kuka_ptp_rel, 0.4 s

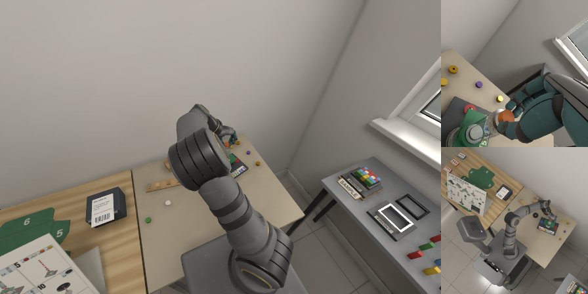R joints -38 34 -47 99 -18 57 101, 487 -111 191, 3 -3 -100, -8 -100 3, 16, tips 12 24 105, 17 54 105, 4 53 105. Torso joints 578. Base. Camera 12 127 749, 62 -27 -74, -40 -92 0

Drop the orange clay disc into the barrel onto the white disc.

PTP_REL {A1 2.69, A2 5.23, A3 0.56, A4 -6.46, A5 5.29, A6 8.14, A7 5.52}
GRIP(1.2)
